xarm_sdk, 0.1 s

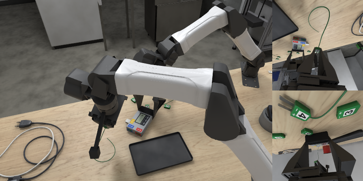R 464 85 24, 14 65 -75, -98 21 0, 64. L 550 259 114, 19 -44 -88, 98 3 20, 15. Camera 321 612 627, 24 -70 -67, -95 -30 -3
right.set_servo_cartesian([464.1, 84.6, 24.3, 179.7, 41.8, -102.5])
right.set_gripper_position(721)
left.set_servo_cartesian([549.7, 258.9, 113.7, 167.1, 25.9, 85.8])
left.set_gripper_position(168)

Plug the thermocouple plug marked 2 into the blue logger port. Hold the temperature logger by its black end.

right.set_servo_cartesian([463.9, 84.6, 24.5, 179.7, 41.7, -102.6])
right.set_gripper_position(607)
left.set_servo_cartesian([539.5, 258.3, 96.9, 169.2, 25.4, 82.6])
left.set_gripper_position(54)
